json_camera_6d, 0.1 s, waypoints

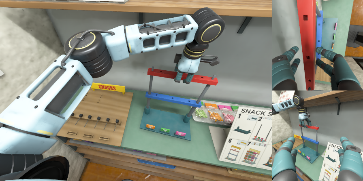R 450 156 239, -37 -63 68, 93 -27 26, 112, tips 19 -66 131, 19 66 131, -19 66 131, -19 -66 131. L 189 -48 477, 5 54 84, -23 82 -52, 44, tips 18 3 129, 19 -57 131, -19 -57 131, -19 3 127. Base. Head 20 46. Camera 664, 0 -69 -72
{"right": {"position": [0.450, 0.156, 0.239], "rotation": [-0.023, -0.727, -0.686, 0.927, -0.273, 0.258], "gripper": 0.112, "thumb": [0.019, -0.066, 0.131], "index": [0.019, 0.066, 0.131], "middle": [-0.019, 0.066, 0.131], "ring": [-0.019, -0.066, 0.131]}, "left": {"position": [0.189, -0.048, 0.477], "rotation": [0.971, 0.173, -0.164, -0.234, 0.822, -0.519], "gripper": 0.044, "thumb": [0.018, 0.003, 0.129], "index": [0.019, -0.057, 0.131], "middle": [-0.019, -0.057, 0.131], "ring": [-0.019, 0.003, 0.127]}, "base": [0.000, 0.000, 0.000], "head": [0.348, 0.804]}

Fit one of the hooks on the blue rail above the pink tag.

{"right": {"position": [0.450, 0.156, 0.239], "rotation": [-0.024, -0.727, -0.686, 0.927, -0.274, 0.257], "gripper": 0.112, "thumb": [0.019, -0.065, 0.131], "index": [0.019, 0.066, 0.131], "middle": [-0.019, 0.066, 0.131], "ring": [-0.019, -0.066, 0.131]}, "left": {"position": [0.189, -0.049, 0.477], "rotation": [0.969, 0.179, -0.173, -0.244, 0.818, -0.520], "gripper": 0.042, "thumb": [0.018, 0.002, 0.129], "index": [0.019, -0.057, 0.131], "middle": [-0.019, -0.056, 0.131], "ring": [-0.019, 0.001, 0.126]}, "base": [0.000, 0.000, 0.000], "head": [0.348, 0.804]}
